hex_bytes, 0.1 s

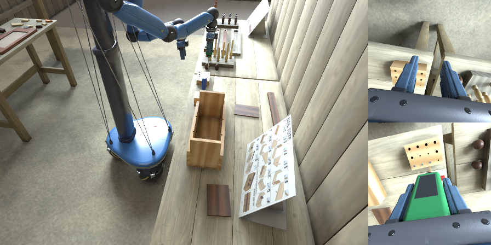R 164 746 1478, -1 100 0, 17 0 99, 46. L -10 832 1543, 12 99 -1, 16 -1 99, 40. Base. Camera 993, 0 69 72, 100 1 0

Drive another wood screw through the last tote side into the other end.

8078098BF8167EF8019C8800800800800800800934800800800
